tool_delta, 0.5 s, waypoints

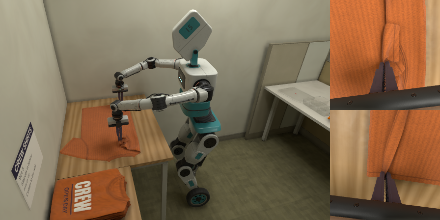R -365 961 1700, -4 99 14, -96 0 -29, 5. L -287 959 1194, 0 100 0, 96 0 29, 3. Base. Camera 1771, 1 52 85, 100 -2 0

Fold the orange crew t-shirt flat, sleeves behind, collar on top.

R501512504500500500524 L500487507500500500527 B500500500
